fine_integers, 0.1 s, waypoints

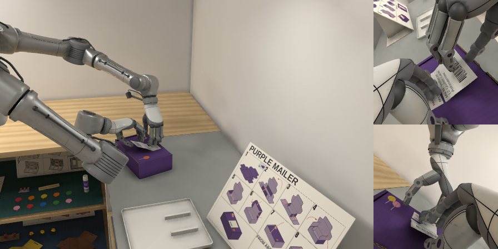R 568 23 120, 47 1 -88, 88 5 47, 26, tips 15 28 134, 24 70 135, 7 70 135, -11 71 131. L 644 69 94, -11 17 -98, -7 98 18, 41, tips 14 -23 134, 25 -81 136, 6 -79 134, -12 -82 132. Base. Camera 131 -1231 817, 43 80 -43, 89 -46 3
56783,2334,12013,18980,19986,4861,2586,1491,2835,13409,2447,7042,13509,658,7042,13506,-1142,7110,13117,64392,6879,9393,1144,-30262,-2707,4099,1396,-2263,13433,2480,-8083,13585,623,-7881,13445,-1158,-8167,13156,0,0,0

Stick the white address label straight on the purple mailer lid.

57052,2419,11813,18928,19944,4896,2447,1557,2974,13414,2444,7004,13510,654,7027,13508,-1140,7121,13115,64347,7304,8181,1202,-30099,-3125,4847,1363,-2430,13326,2483,-8374,13655,628,-8937,13927,-1169,-8127,13238,-4,-6,2
